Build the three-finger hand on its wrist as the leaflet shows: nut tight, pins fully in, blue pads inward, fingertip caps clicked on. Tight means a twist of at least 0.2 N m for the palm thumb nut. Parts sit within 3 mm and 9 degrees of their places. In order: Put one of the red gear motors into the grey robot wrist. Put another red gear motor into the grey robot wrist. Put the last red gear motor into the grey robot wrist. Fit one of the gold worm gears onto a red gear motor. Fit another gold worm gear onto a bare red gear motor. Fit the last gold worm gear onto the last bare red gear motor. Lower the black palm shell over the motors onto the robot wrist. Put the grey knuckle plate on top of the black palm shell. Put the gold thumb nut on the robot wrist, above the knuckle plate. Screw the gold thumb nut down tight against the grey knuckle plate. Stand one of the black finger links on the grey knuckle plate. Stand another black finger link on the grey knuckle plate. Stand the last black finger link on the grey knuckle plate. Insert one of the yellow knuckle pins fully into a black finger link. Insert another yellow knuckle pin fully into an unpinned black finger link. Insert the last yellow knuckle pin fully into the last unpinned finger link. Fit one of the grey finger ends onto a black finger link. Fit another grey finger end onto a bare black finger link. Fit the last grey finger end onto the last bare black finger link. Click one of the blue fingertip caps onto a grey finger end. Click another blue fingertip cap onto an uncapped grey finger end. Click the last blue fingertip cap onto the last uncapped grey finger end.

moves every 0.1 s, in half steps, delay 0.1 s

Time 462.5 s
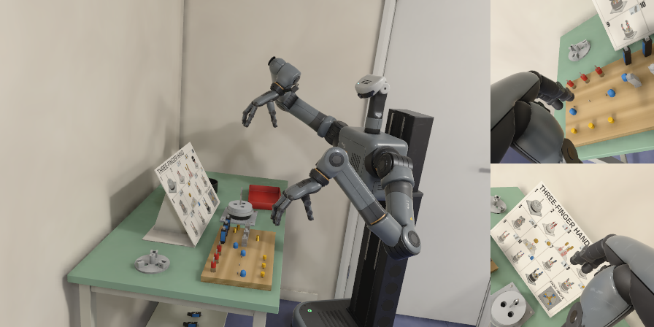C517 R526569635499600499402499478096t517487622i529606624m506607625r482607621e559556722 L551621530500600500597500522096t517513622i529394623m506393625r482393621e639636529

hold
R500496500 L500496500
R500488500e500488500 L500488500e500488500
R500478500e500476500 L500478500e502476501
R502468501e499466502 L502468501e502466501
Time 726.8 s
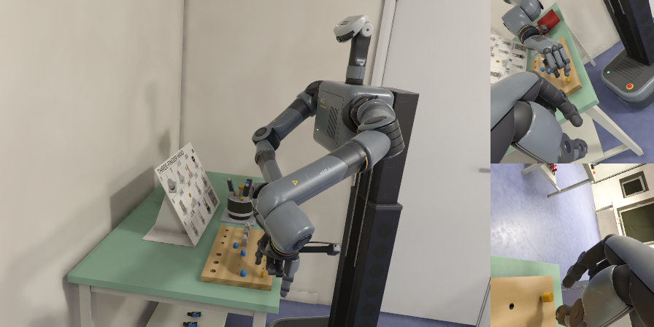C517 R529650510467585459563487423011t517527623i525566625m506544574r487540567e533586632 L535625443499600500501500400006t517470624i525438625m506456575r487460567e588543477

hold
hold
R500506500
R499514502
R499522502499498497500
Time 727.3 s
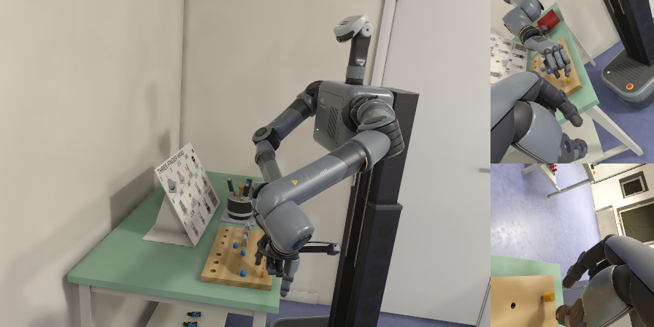C517 R529652510467585459563487423011t517527623i525566625m506544574r487540567e533586632 L535625443499600500501500400006t517470624i525438625m506456575r487460567e588543477

R499528502
R499522502
R501516503
R500508500
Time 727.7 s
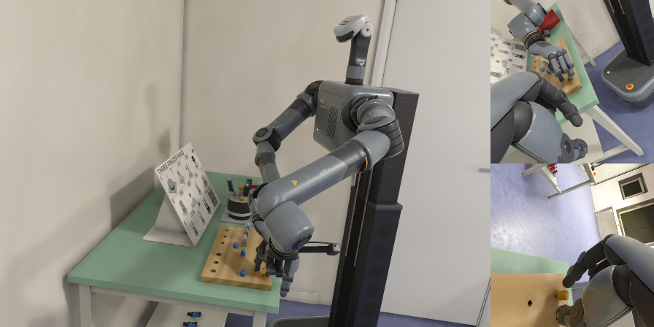C517 R529657510468585458563486424011t517527623i525566625m506544574r487540567e533586630 L535625443499600500501500400006t517470624i525438625m506456575r487460567e588543477

hold
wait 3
R501498498
hold
hold
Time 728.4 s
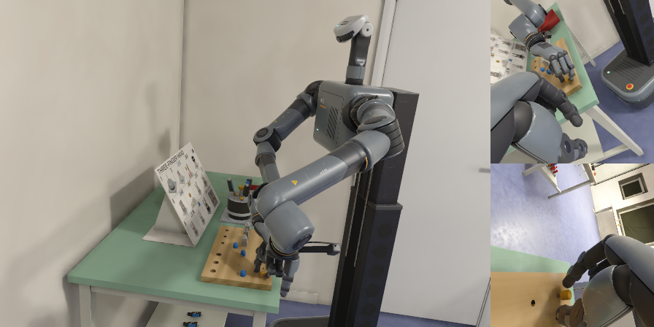C517 R529657510468585458563486424011t517527623i525566625m506544574r487540567e534586630 L535625443499600500501500400006t517470624i525438625m506456575r487460567e588543477

hold
Rt500505500i500494500
hold
Rt500505500i500494500
Rt500504500i500494500
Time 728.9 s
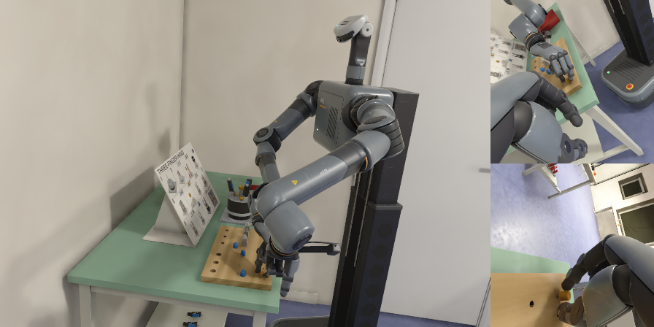C517 R529657510468585458563486424004t517532624i525560625m506544574r487540567e534586630 L535625443499600500501500400006t517470624i525438625m506456575r487460567e588543477

Rt500504500i500494500
Rt500504500
Rt500501500i500496499
Rt500505498i499493497m500500499r500500499
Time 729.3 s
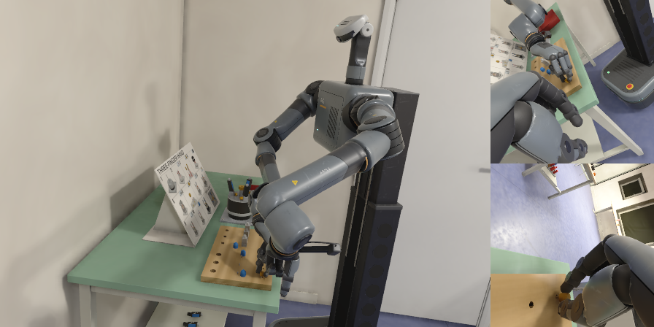C517 R529657510468585458563486424000t517534624i524558626m506544574r487540567e534586630 L535625443499600500501500400006t517470624i525438625m506456575r487460567e588543477

R499502502t501509497i499489496m500500497r500500497
Rt501511496i499488495
Rt502511497i499487495m500500497r500500497
Rm500500497r500500497
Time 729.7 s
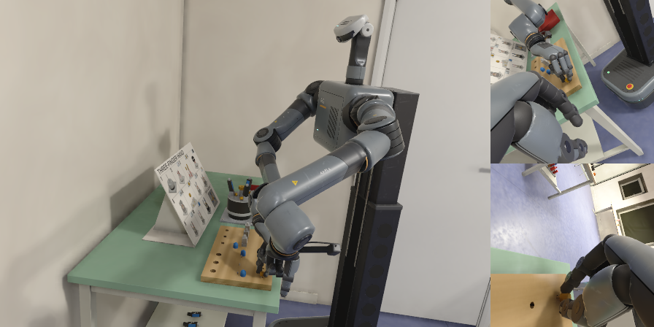C517 R530657510468585458563486424000t516535623i524556625m506544571r487540564e534586630 L535625443499600500501500400006t517470624i525438625m506456575r487460567e588543477

Ri499487495m500500497r500500497
Rm500500497r500500497
Rm500500497r500500497
R497496501m500500497
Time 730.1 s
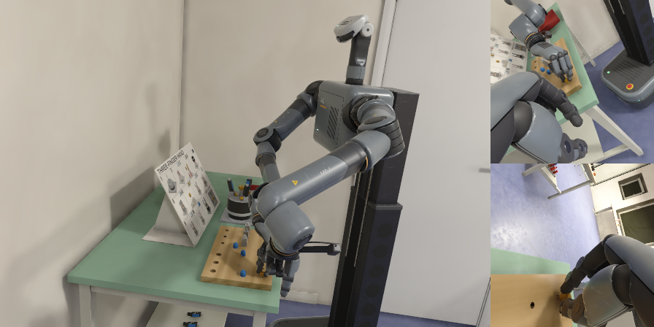C517 R530657510468585458563486424000t516536623i524556625m506544567r487541560e534586630 L535625443499600500501500400006t517470624i525438625m506456575r487460567e588543477

R497490501t503511497m500500497r500501497
R499478502
R499466504500502500500
R499458514505510498500m500501498r500501499
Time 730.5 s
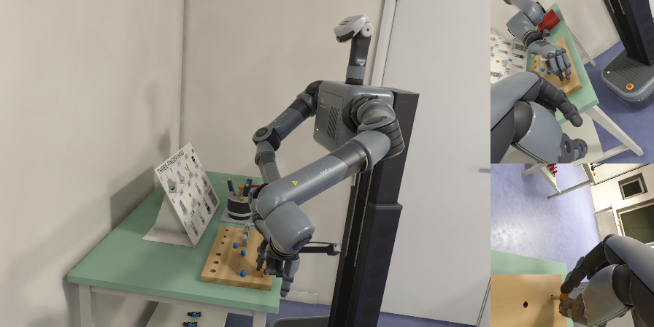C517 R529653510468585458563486423000t517539622i524551623m506544565r487541557e533586632 L535625443499600500501500400006t517470624i525438625m506456575r487460567e588543477

R496456531511522494500t501507498i499492497
R493458551515534489500m500501499r500501499
R484462573519548484500t500501501i500500502m500499512r500498510
R478466588523560479500
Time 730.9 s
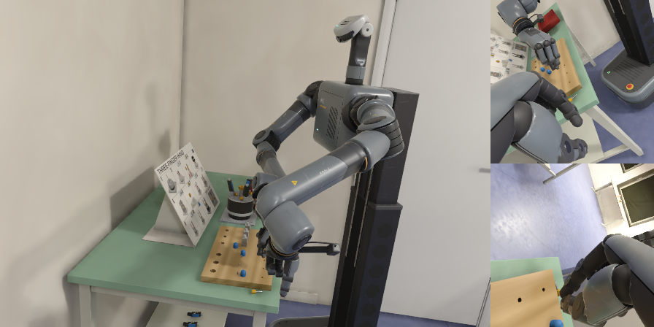C517 R527644522467591476542491410000t516539623i524550624m506544566r487542558e535592643 L535625443499600500501500400006t517470624i525438625m506456575r487460567e588544477

R477470594523564475500t500503501
R478472599520566471500t501504499i500495498m500500502
R481478581516554476500t501504499i500497499m500500499r500500499
R490490541509528488500t501503499i500499500r500500499
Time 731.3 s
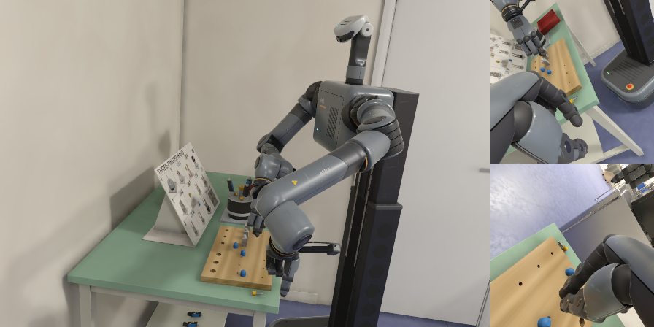C517 R523639542480598501497501400000t516539624i524549624m506544574r487540566e540598654 L535624443499600500501500400006t517470624i525438625m506456575r487460567e588544477

hold
R503502499t501505499i500499500
Rt501505499i500497499m500500499r500500499
Rt501504499
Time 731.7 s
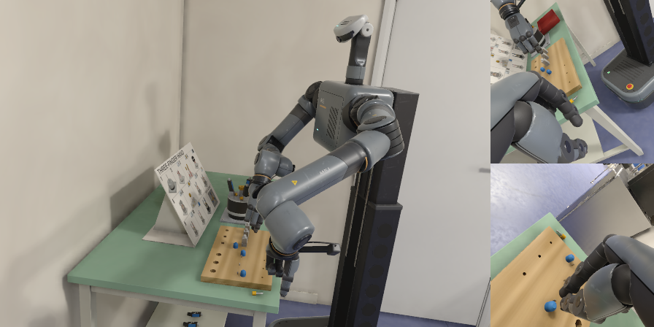C517 R523638543481598503494502400000t516540624i524550625m506544573r487540565e540599655 L535625443499600500501500400006t517470624i525438625m506456575r487460567e588543477

Rt501503499i500498499
hold
Rm500500501r500500501
R500500500t501503499i500501500
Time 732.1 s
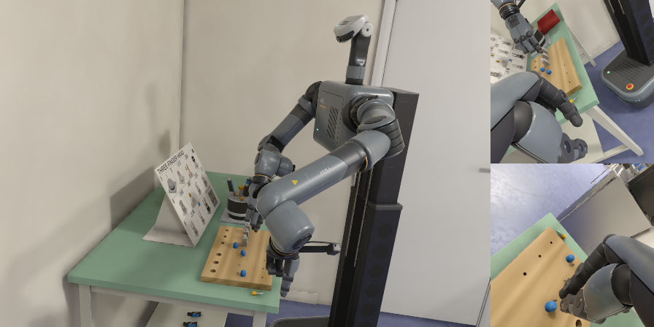C517 R523638544481598503494502400000t516539624i524549624m506544573r487540565e540599654 L535625443499600500501500400006t517470624i525438625m506456575r487460567e588543477

Rt501503499i500502500
Rm500500501r500500501
hold
hold
hold
hold
hold
hold
hold
hold
hold
hold
hold
hold
Rt500503499
hold
hold
Rm500500499r500500499
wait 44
Lt500504501i500494502
Lt500516502i502481503
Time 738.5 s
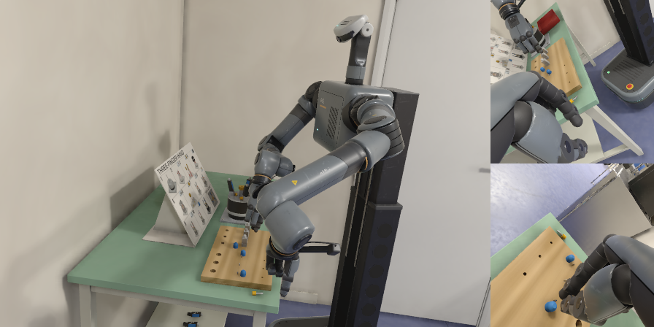C517 R523638544481598503494502400000t515538624i524549624m506544574r487540565e540599654 L535625443499600500501500400006t517470624i525437625m506456575r487460567e588543477

Lt500531501i503468501
Lt501534499i504466497
Lt500528496i502476496
hold
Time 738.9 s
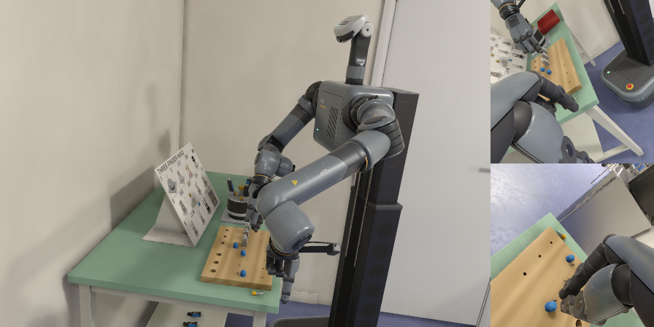C517 R523638544481598503494502400000t515538624i524549624m506544574r487540565e540599654 L535625443499600500501500400057t517502625i528402626m506456575r487460567e588543477

Lt500507498
hold
hold
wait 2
Le509510499
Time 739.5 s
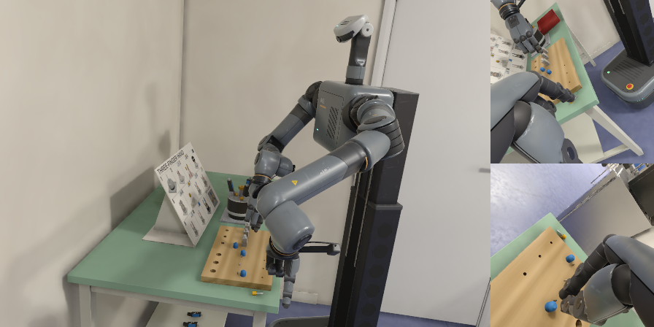C517 R523638544481598503494502400000t515538624i524549624m506544574r487540565e540599654 L535625443499600500501500400071t517513622i529396624m506456575r487460567e588543477

Le510518497
Le512520498
Le513522499
L499500502e515526500
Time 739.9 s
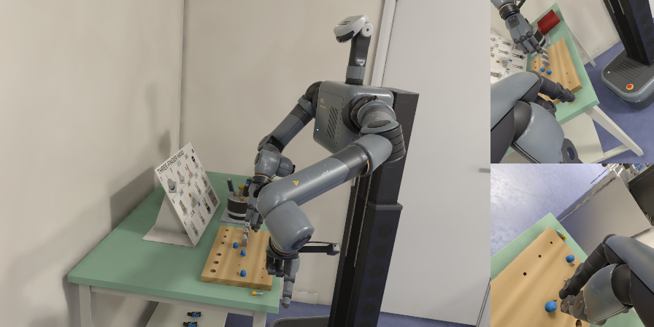C517 R523638543481598503494502400000t515538624i524549624m506544574r487540565e540598654 L535625443500600500501500400071t517513622i529396624m506456575r487460567e590548476

Le513528501
Le510528502
Rt501503499 L498498499e509530504
Le507532505
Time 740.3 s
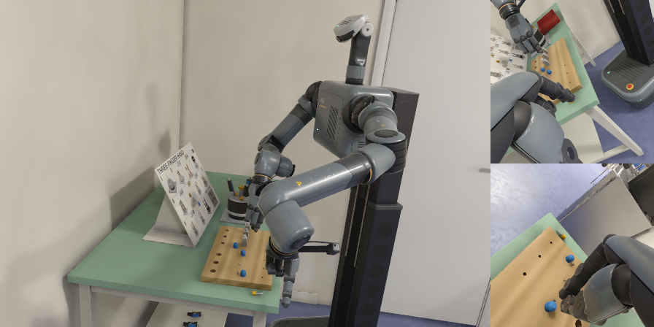C517 R523638544481598503494502400000t515538624i524549624m506544574r487540565e540599654 L535625444500600500501500400071t517513622i529396624m506456575r487460567e593554477

Le506534507
Rt501504499 Le505534509
L500500500e501534509
Rm500500499 Le500532511
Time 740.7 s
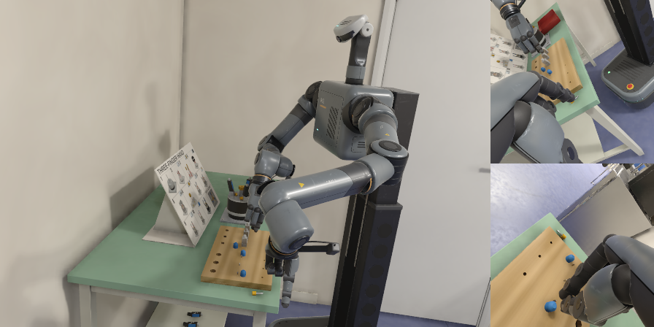C517 R523638544481598503494502400000t515538624i524549624m506544574r487540565e540599654 L535625443500600500501500400071t517513622i529396624m506456575r487460567e593561478

R499498504r500500499 L499502502498498499500t500496501i500504501e503532510
R493494512t501503499 L498506510498492499500t500491502i499510501e517522507
R487490523499500497500 L497512523500482500500t500489501i499511500e533518503
R479482541 L496520542499468502500t500488500i499509499e559518498
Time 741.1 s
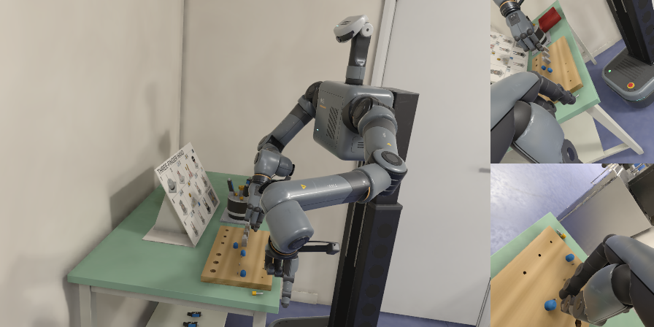C517 R522638545481598503494502400000t515538624i524549624m506544573r487540565e539598657 L535625445500600500506500400060t517507623i528404626m506456575r487460567e597566479

R468474558500500496500i500501500 L496530559499456502500t500489495i499508493
R460468574500500496500t501504499 L493536572500444500500t500487488i499512487e592530513
R454464583500500496500 L491540582500434500500t500488485i499511485e595534521
R451464586500500494500t501503499i500502500 L489544586501430503500t500490489i499510490e597530526
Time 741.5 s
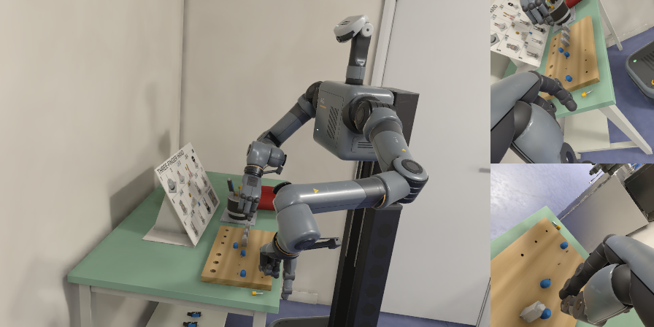C517 R514632558484599502494501400000t515538624i524548624m506544573r487540565e537594670 L534632457501600499540499409036t517490616i527419616m506456575r487460567e615572482

R450462588500500494500 L487544585500430504500t500494497i500500499
R450462588500500494500 L487544585499430502500t500499500i500501499m500500499r500500499
R451462586499500493500t501504499 L487544585499430502500t500496499i500504499m500499500r500499500
R451464586499500493500m500500499 L487544585500432504500t500497498i500500499m500500499r500499500
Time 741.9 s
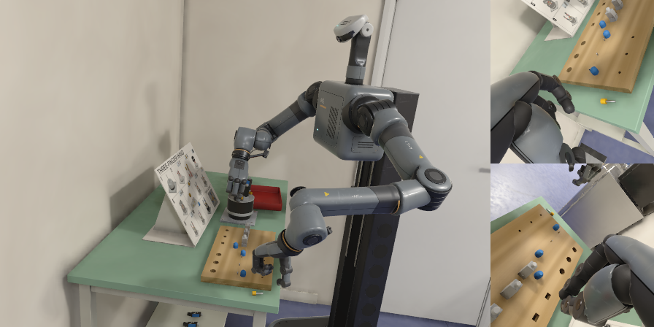C517 R504624577488599502494501400000t515538623i524548624m506544573r487540565e536587686 L531642474501600498581498441027t517483609i527424610m506456574r487460566e632576488

R450464588500500494500 L486544583500436504500t500495498i500501500m500500498r500500498
R451462586500500494500 L487544570500444504500t500498500i500502500m500500501r500501500e530562559
R451462586500500494500 L488544556500456504500t500501500i500503499m500500501
R451464586500500494500 L491542538499472502500t500498499i499505498m500500499r500500499
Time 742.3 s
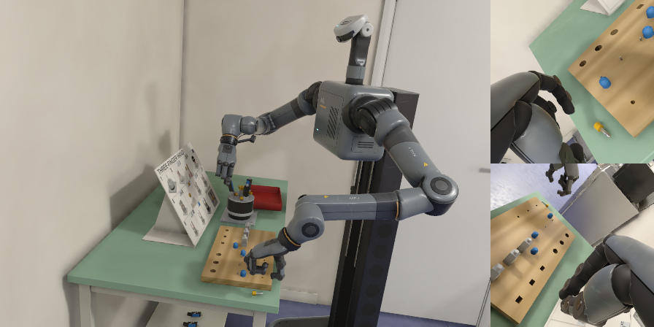C517 R494615595492600501495500400000t515538623i524548624m506544572r487540565e538578699 L528651490500600499598500481021t517479608i526427609m506456574r487460566e639588499

R450464588500502494500 L496538522499484502500t500501500i500501500m500500501r500500501
R451462586500500494500 L498528510t500498500i500502500m500501500r500499500
R452464582500500494500 L501518503t500501500i500499501m500500501r500500501
R459468570500500494500
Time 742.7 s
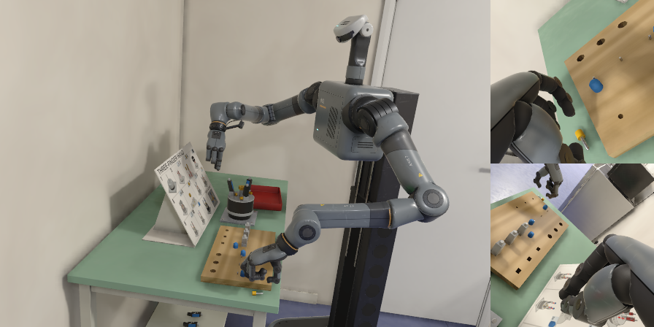C517 R483607614496600500495500400000t515538623i524548624m506544572r487540565e540569706 L528658494499600499600501492019t517479608i526429609m506457575r487460566e639593504

R468476558500500494500t500503499 L500502500
R477482540
R486490525
R494496510t501503499
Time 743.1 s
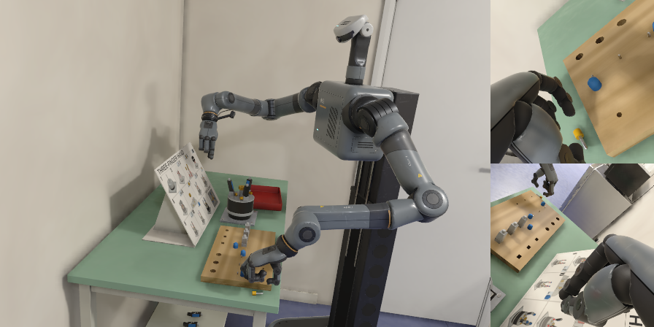C517 R477602625500600500495500400000t515538623i524548624m506544572r487540565e541566709 L528659494499600499600501492020t517479607i526428609m506456575r487460566e638593504

hold
Ri500502500r500501499
Rt501504499
hold
Rm500500499
hold
Rt501503499
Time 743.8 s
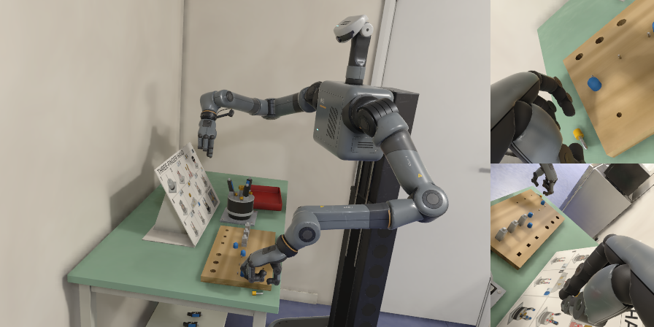C517 R476602626500600500494500400000t515539623i524548624m506544571r487541563e541566709 L528659494499600499600501492020t517479607i526428609m506456575r487460566e638593504

hold
hold
hold
Rt501504499r500500499
hold
hold
hold
Rt501503499
hold
hold
hold
Rt501504499m500500499
hold
hold
hold
Rt501503499
hold
Ri500502500
hold
Rt501504499r500500499
hold
hold
hold
Rt501503499i500502500
Ri500502500
Ri500502500
Ri500502500
Rm500500499
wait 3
Ri500502500
Ri500502500
Ri500502500 L503504499
Ri500502500 L504512500
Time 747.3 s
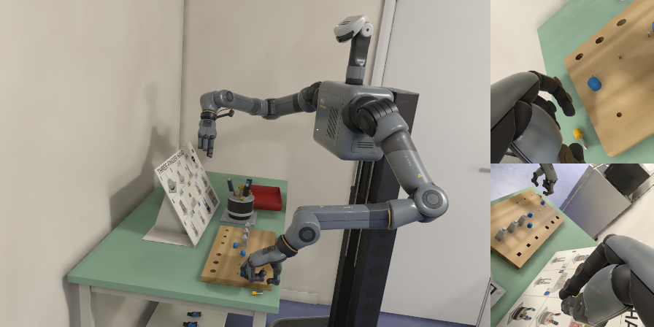C517 R476602626500600500494500400000t515538623i524548624m506544569r487541562e541566709 L528659494499600499600501492020t517479607i526428609m506456575r487460566e639593504

Ri500502500 L507522499499498497500
Ri500502500 L508528497
Ri500502500 L505528498
Ri500502500 L503524499
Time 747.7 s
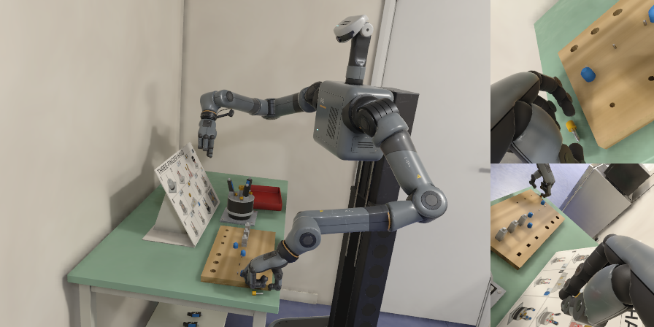C517 R476602626500600500494500400000t515538623i524548624m506544569r487541562e541566709 L529664493500600498600500492020t517479607i526428609m506456575r487460566e638594506

Ri500502500 L500518500
Ri500502500 L500514500
Ri500502500
Ri500502500 L500502500
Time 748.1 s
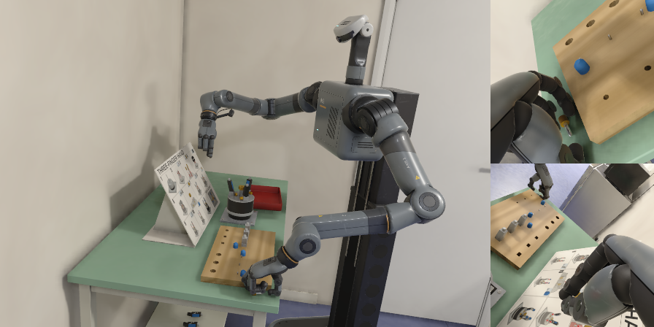C517 R476602626500600500494500400000t515538623i524548624m506544569r487541562e541566709 L529667493500600498600500492020t517479607i526428609m506456575r487460566e638595506

Ri500502500
Ri500502500
Ri500502500
Ri500502500
Ri500502500
Ri500502500
Ri500502500
Ri500502500
Rt500503499i500502500
Ri500502500
Ri500502500
Rt501503499i500502500
Ri500502500
Ri500502500
Ri500502500 L500502500
Ri500502500 L500504500
Ri500502500r500500499 L501504503
Ri500502500
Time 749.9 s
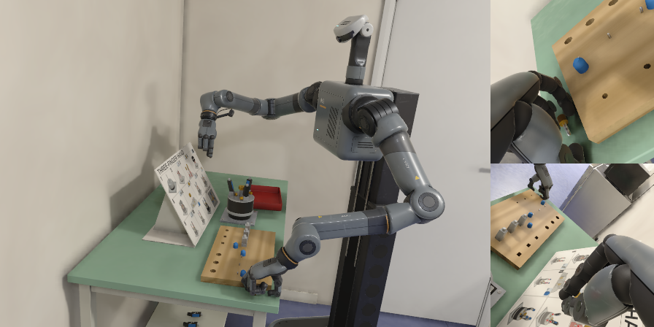C517 R476602626500600500494500400000t514538623i524548624m506544569r487541562e541566709 L529668493500600498600500492020t517479607i526429609m506456575r487460566e637595506

Ri500502500 L500502500
Ri500502500
Ri500502500
Ri500502500
Ri500502500
Ri500502500 L501500498501502498500
Ri500502500 L501500498501506498500
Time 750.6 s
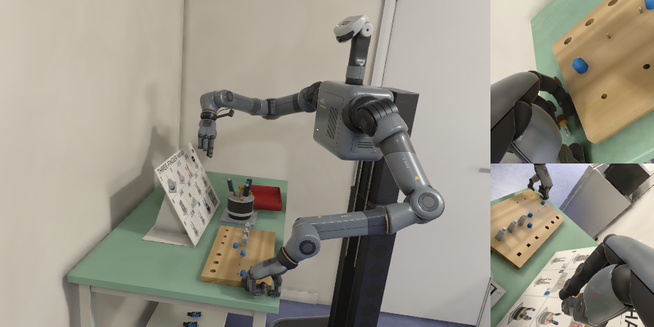C517 R477602626500600500494500400000t514538623i524548624m506544569r487541561e541566709 L529668493500600499600500492020t517479607i526429609m506456575r487460566e637595506

Ri500502500 L499500497500512500500
Ri500502500 L498500495500520500500
Ri500502500 L497500492500524500500i500499501
Rt501504499i500502500 L497500490500526500500
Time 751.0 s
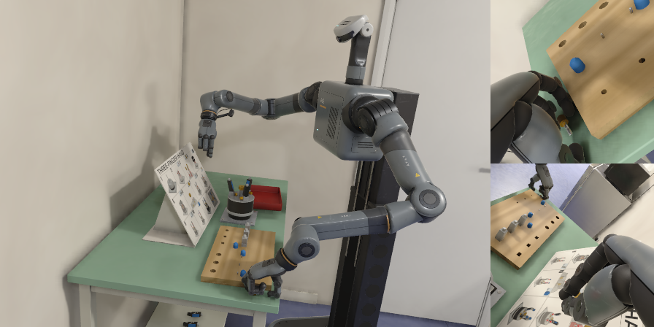C517 R477602626500600500494500400000t514538623i524548624m506544569r487541561e541566709 L529668492500600498598499479020t517479607i526428609m506456575r487460566e635590500

Ri500502500 L497500490500528500500
Ri500502500 L497502490501526498500
Ri500502500 L497502492503520499500
Rt501503499i500502500 L498502495500514500500
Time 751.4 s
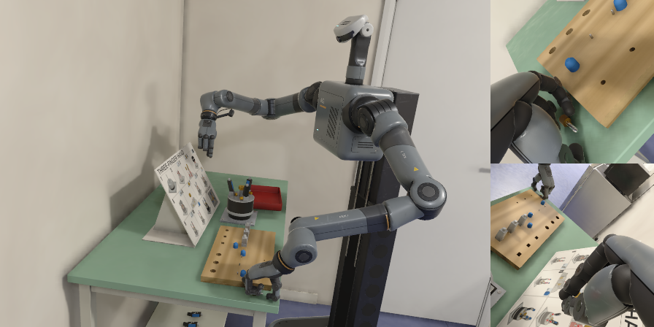C517 R476602626500600500494500400000t514539623i524548624m506544569r487541561e541566709 L528668490500600499592500461021t517479607i526428609m506456575r487460566e630585493

Ri500502500 L501502498500506500500
Ri500502500
Ri500502500
Ri500502500 L500502500
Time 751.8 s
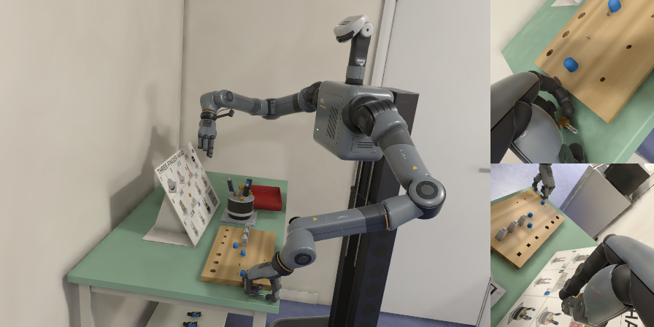C517 R476602626500600500494500400000t514538623i524548624m506544569r487541561e541566709 L528668490500600499591500459021t517479607i526428609m506456575r487460566e630584492

Ri500502500 Li500501500
Ri500502500
Ri500502500
Ri500502500 L501500498500502500500
Ri500502500 L497500497500508500500
Ri500502500 L494498493500514500500
Ri500502500 L494498493500520500500
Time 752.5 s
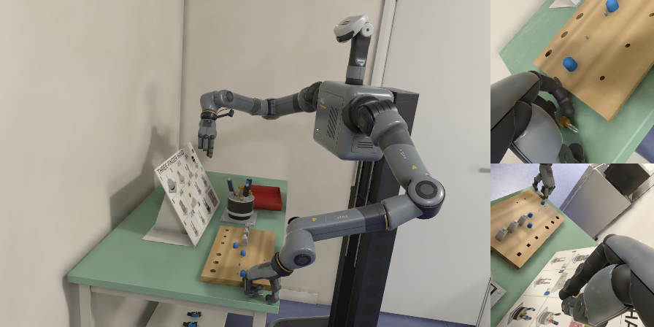C517 R477602626500600500494500400000t514538623i524548624m506544569r487541561e541566708 L527668490500600499589500454020t517479607i526429609m506456575r487460566e628584491

Ri500502500 L497500492500522500500
Ri500502500 L496498494500522500500
Ri500502500 L498500495500522500500
Ri500502500 L498500495500522500500
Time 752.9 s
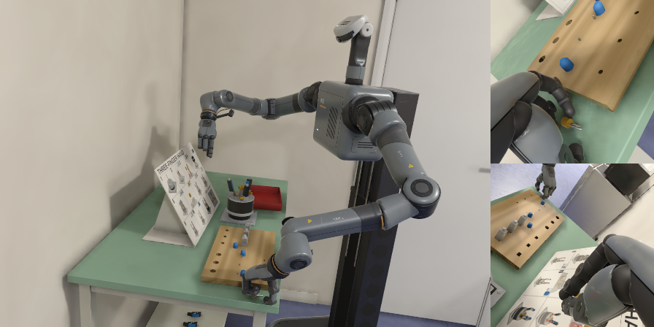C517 R476602626500600500494500400000t514538623i524548624m506544569r487541561e541566708 L527668488499600499580500440020t517479607i526429609m506456575r487460566e623583489

Ri500502500 L498500495500518500500
Ri500502500 L498500495500514500500
Ri500502500 L497500497500508500500
Ri500502500
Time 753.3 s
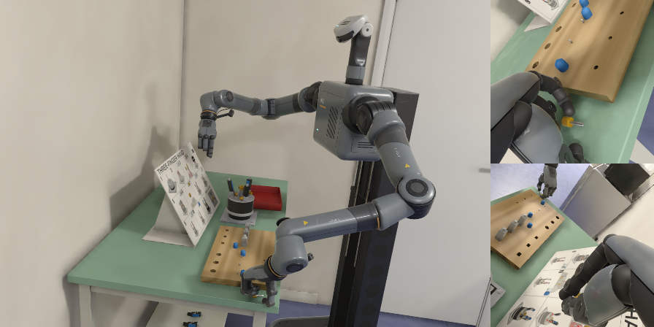C517 R476602626500600500494500400000t514538623i524548624m506544569r487541561e541566709 L526668487499600499573500431020t517479607i526429609m506456575r487460566e620583489

Ri500502500
Ri500502500
Ri500502500
Ri500502500
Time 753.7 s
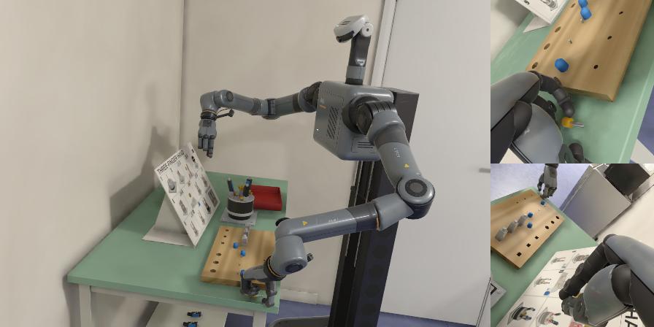C517 R476602626500600500494500400000t514538623i524548624m506544569r487541561e541566709 L526668487499600499573500431020t517479607i526429609m506456575r487460566e620583489

Ri500502500
Ri500502500
Ri500502500 L500500500500502500500t500496501i500505500
Ri500502500 L497500501500504500500
Ri500502500 L497500503502506501500t500496500i500505500
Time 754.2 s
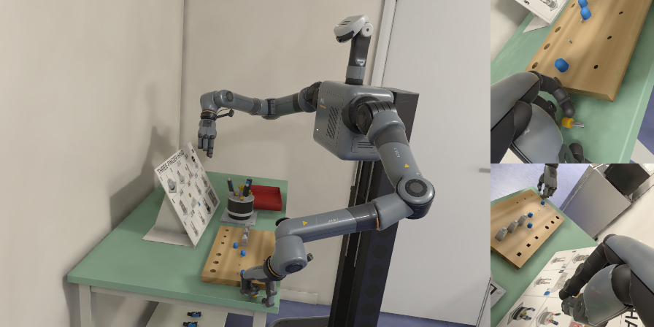C517 R476602626500600500494500400000t514538623i524548624m506544569r487541561e541566709 L526668487499600499572500431017t517478608i526431609m506456575r487460566e620583489

Ri500502500 L495500502502510501500t500497500i500504500
Ri500502500 L493500501500514500500
Ri500502500 L494500500500516500500t500498500
Ri500502500 L496498500500518500500
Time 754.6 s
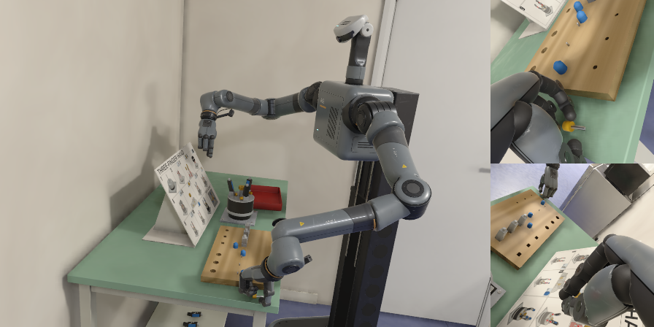C517 R476602626500600500494500400000t514538623i524548624m506544569r487541561e541566709 L525668488499600499566500425011t517474608i526436609m506456575r487460566e617584488

Ri500502500 L496500500500520500500t500499499i500503499
Ri500502500 L494500500500522500500t500501500i500500499
Ri500502500 L496500499499524497500t500499500i500499500
Ri500502500 L497500497498522499500
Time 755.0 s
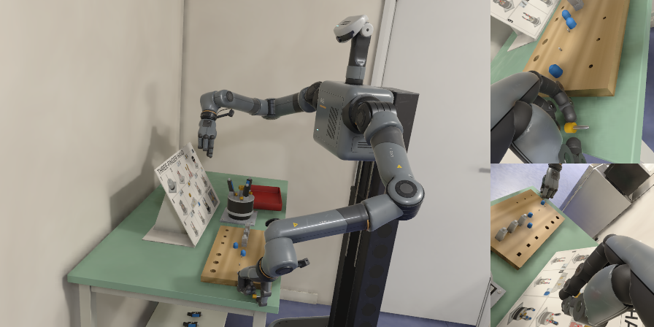C517 R476602626500600500494500400000t514538623i524548624m506544569r487541561e541566709 L524668488499600500554500416010t517473608i525437608m506456575r487460566e611584488

Ri500502500 L497500497500520500500
Ri500502500 L498500499500514500500
Ri500502500 L498500499500508500500
Ri500502500 L500500500
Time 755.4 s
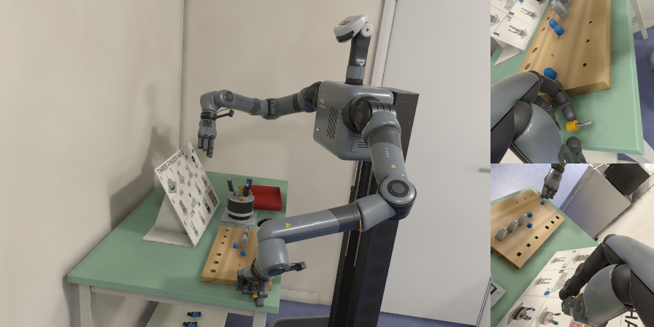C517 R476602626500600500494500400000t514538623i524548624m506544569r487541561e541566709 L523668487499600499543500409009t518472608i526436609m506456575r487460566e608585488

Ri500502500
Ri500502500
Ri500502500
Ri500502500
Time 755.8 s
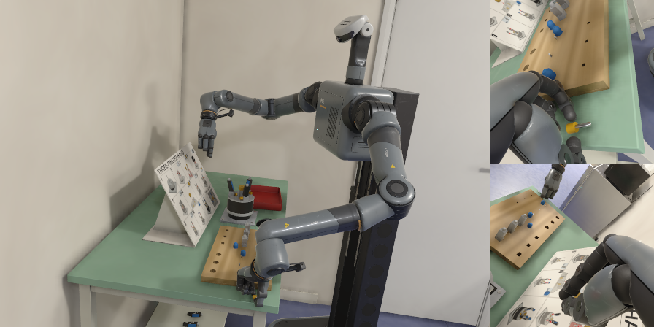C517 R476602626500600500494500400000t514538623i524548624m506544569r487541561e541566709 L523668487499600499542500409009t518472608i526436609m506456575r487460566e608585488

Ri500502500
Ri500502500 L500500500500504500500
Ri500502500 L497500501500508500500
Ri500502500 L497500501500510500500
